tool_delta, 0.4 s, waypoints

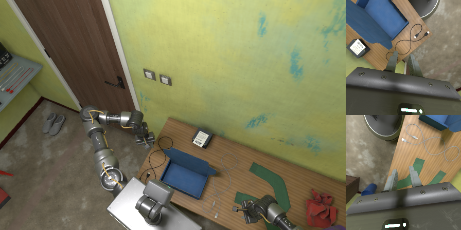R 313 1469 265, -14 99 10, -14 -12 98, 31. L -213 1435 655, 14 98 -10, -98 12 -15, 30. Base. Camera 1793, -4 85 52, 100 5 0

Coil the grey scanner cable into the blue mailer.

R500499500500500500500 L501499500500500500500 B500500598
